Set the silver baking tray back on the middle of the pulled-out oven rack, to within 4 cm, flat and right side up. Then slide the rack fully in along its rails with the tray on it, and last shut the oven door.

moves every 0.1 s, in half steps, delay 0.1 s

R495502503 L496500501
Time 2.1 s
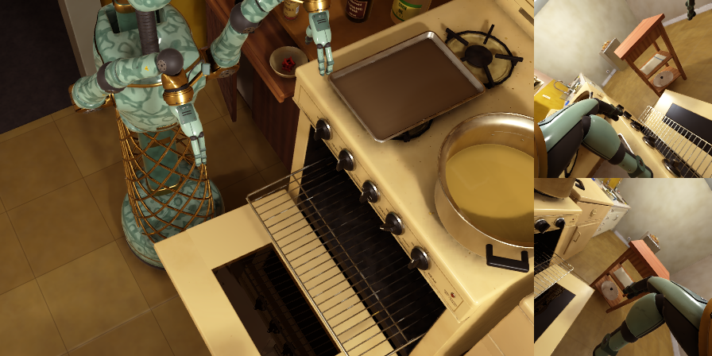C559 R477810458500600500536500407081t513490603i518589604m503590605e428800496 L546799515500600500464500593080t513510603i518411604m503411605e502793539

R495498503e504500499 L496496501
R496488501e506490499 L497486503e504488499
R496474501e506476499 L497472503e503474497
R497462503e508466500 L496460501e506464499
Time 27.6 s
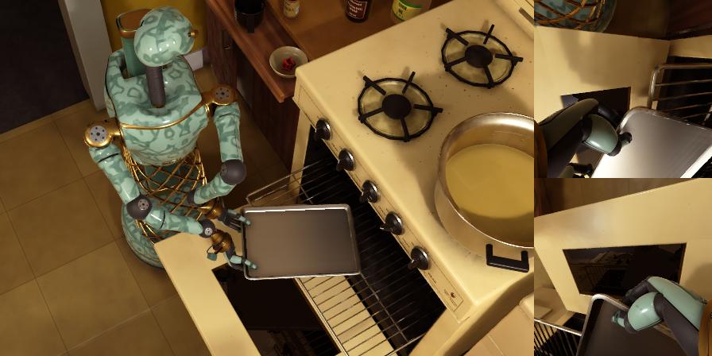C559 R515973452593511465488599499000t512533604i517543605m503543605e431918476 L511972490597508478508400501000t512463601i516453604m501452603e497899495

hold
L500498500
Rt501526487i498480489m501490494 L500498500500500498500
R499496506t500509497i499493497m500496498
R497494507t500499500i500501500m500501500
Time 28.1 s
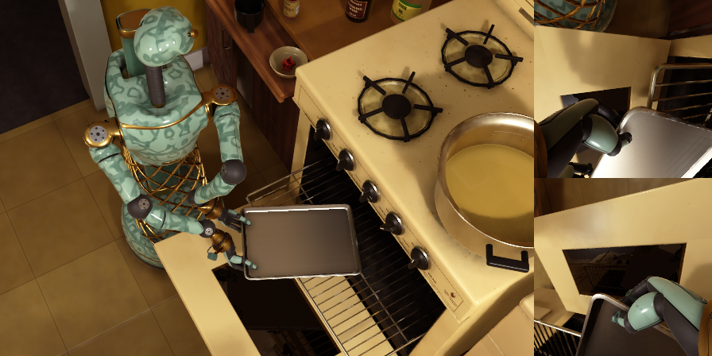C559 R515973452593511465488599499000t512533604i518543605m502543605e432918476 L511972490597508478509400501000t512463601i516453604m501452603e498899495

R497492505t500498500i500502500m501502500
Rt500497500i500503500m500503500
R499496504t500496500i500504500m500504500
Rt500489500i500515500m501514500
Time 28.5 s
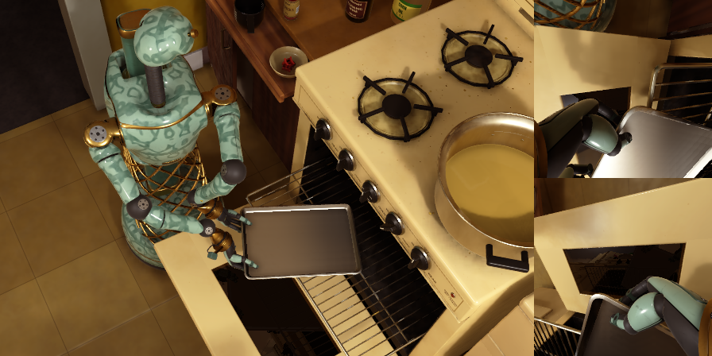C559 R515972453593511465488599499004t513530604i517546605m503546605e431918475 L511972490597508478509400501000t512463601i516453604m501452603e498899495

Rt500485500i500521498m501515499
Rt500488500i500515499m501514500
Ri500507500
R495498503t500498500i500500501
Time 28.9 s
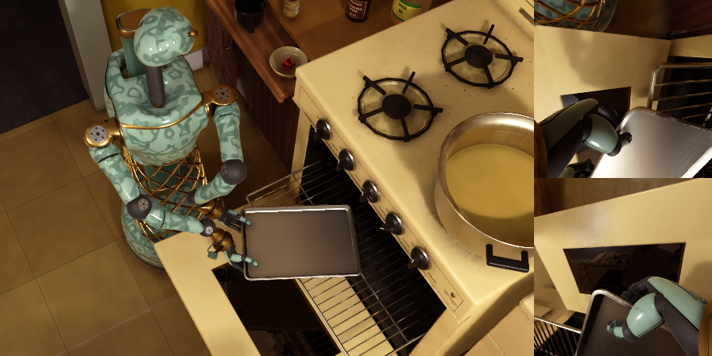C559 R515972453593511465488599499034t513516604i517564604m504561605e431918475 L511972490597508478509400501000t511463601i516453604m501452603e498899495

R485498506t500498500i500500501m500503500
R472498511t500497500i500502500m500504500 L498498502498500498500
R453498517t500495500i500504500m500505500
R437498523500498500500t500496500m500503500 L500498500
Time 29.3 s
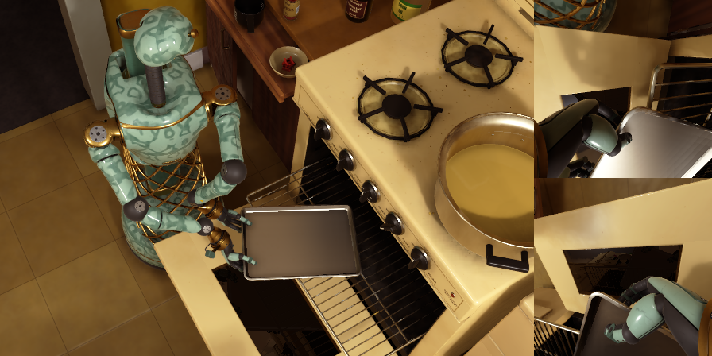C559 R511971454593511465488599499039t512514604i517565605m504566605e425919472 L511972490597509478509400502000t511463601i516453604m501452603e498899495

R429500520500496500500t500495500i500505500m500504500 L505498493500498498500
R423504514500492500500 L511500487500494498500
R408512503502484502500t500496500i500504500m500504500 L521500477500490500500e519500504
R394522494501478504500m500503500 L529500467500486500500e526502506
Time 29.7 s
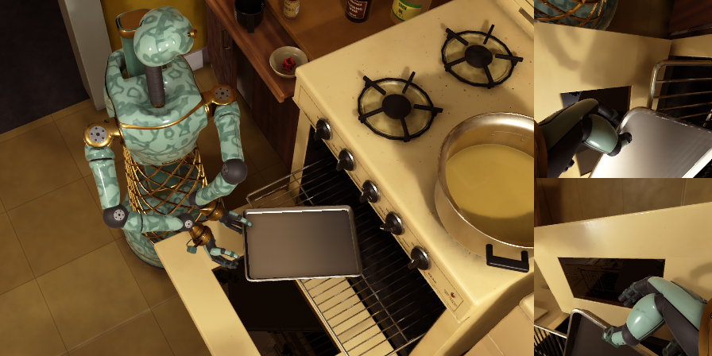C559 R495972458595511469488599498049t512509604i517570605m504570605e408919467 L513972488598509481509400501000t511463601i516453604m501452603e500898495

R384526488501474506500t500496500i500503500m500504500 L532500462500484500500
R380528488501470506500i500503500 L534500461500486500500
R382532494501468506500t500496500i500503500m500503500 L534502461500486500500
R385536502501466506500t500497500i500503500m500503500 L534502461500484500500
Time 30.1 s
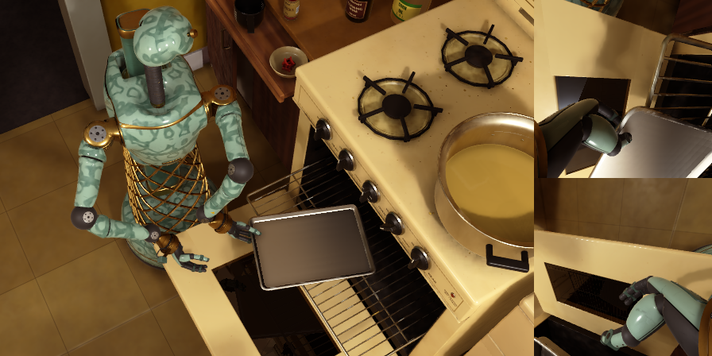C559 R470978456598515489484599497056t512505604i517574605m504574605e388913465 L520972480599510493511401502000t511463601i516453604m501452603e503899496

R396538512501464506500t500497500i500503500m500503500 L534502461502484500500
R408540519501464506500t500497500i500503500m500503500 L534500461502486500500
R418540525501464506500 L534500461500486500500
R425542532502464508500t500497500i500503500m500503500 L533500464500486500500
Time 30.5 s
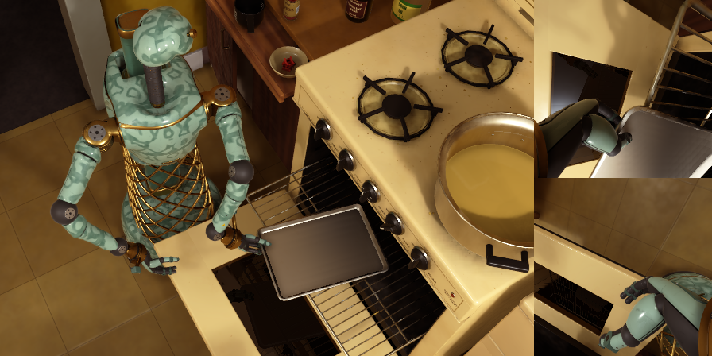C559 R448987460597519516482598493063t512502604i517577606m503577605e380910467 L528973471599511505511401501000t511463601i516453604m501453603e503904497

R430546536502464508500 L525500474500490500500
R433550540501466506500t500498500i500502500m500502500 L515500486498494500500
R440556542501472506500 L509498496
R451564544499478504500t501499500i500501500m500501500
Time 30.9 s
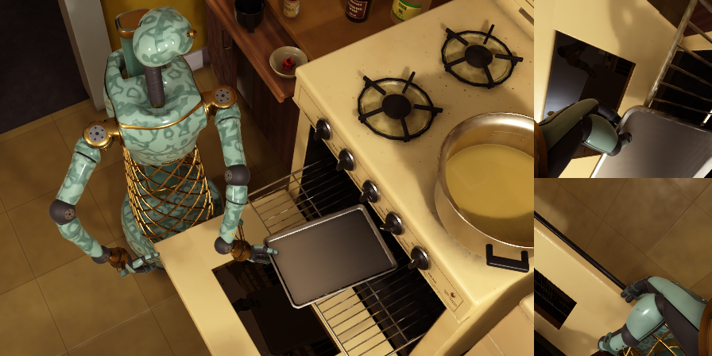C559 R432997468589523540480597490068t512499604i518580606m503580605e380916470 L532973466598512513512401502000t511463601i516453604m501453603e500909498

R463566545498484502500 L501498504500500500500
R474562541500490502500
R486548530
R494530520
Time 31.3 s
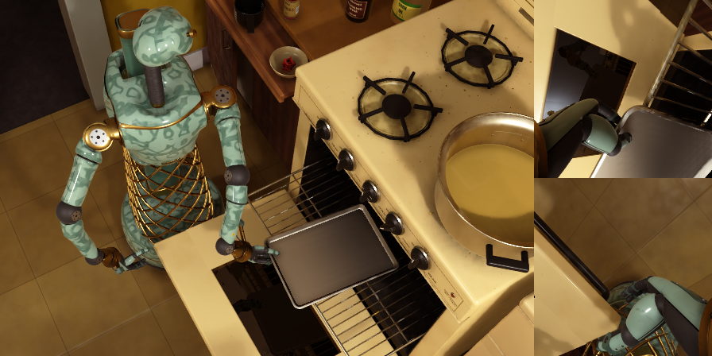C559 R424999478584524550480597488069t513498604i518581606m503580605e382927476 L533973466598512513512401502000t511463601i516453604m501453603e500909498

R498514511
hold
hold
hold
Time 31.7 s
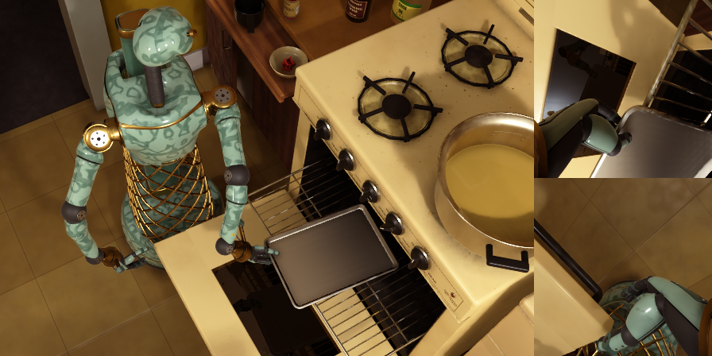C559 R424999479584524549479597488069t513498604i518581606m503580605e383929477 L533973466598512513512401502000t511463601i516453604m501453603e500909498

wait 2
R504500501 L501498506
R506500499 L503498505
hold
R502498502 Lt504476486m503514492
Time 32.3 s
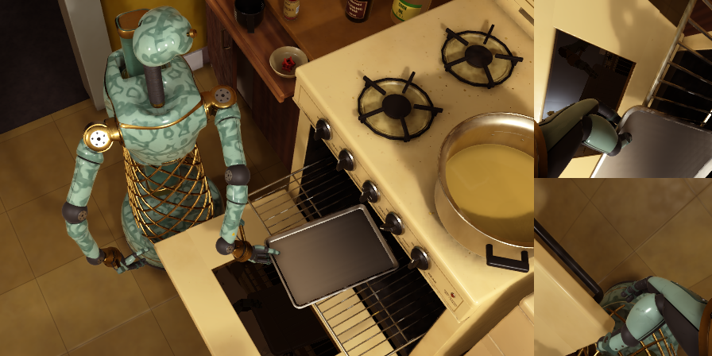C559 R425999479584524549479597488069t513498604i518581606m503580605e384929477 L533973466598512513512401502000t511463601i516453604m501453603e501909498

hold
Lm502513493
L501498504500500500500t502485492i501513494m500508496
Lt499497499i500502499m498502499
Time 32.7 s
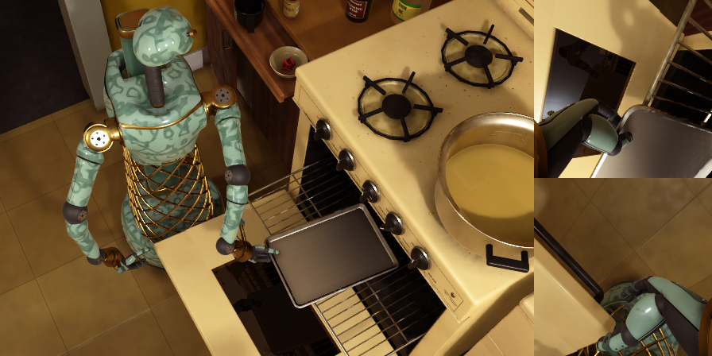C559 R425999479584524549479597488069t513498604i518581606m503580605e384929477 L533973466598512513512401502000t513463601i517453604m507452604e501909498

Lt499501500i499499500m496499500
Lt499502500i499498500m498498500
Lt499504500i499497500m499497499
Lt499509501i500494500m499494500
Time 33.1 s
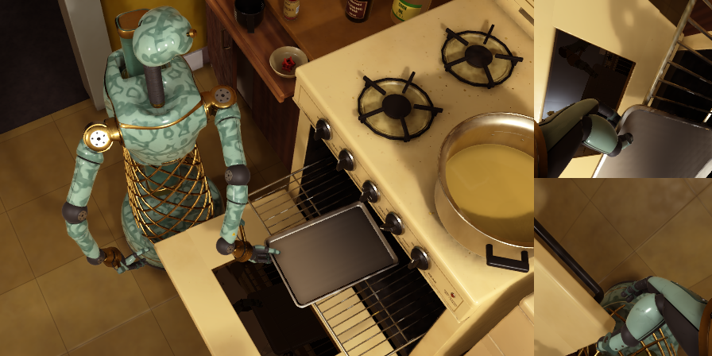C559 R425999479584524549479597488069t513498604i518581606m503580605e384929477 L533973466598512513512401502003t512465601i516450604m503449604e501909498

Lt500517502i500485500m500486500
Lt500516503i501484501m500485501
Lt501512502i502492501m501492501
hold
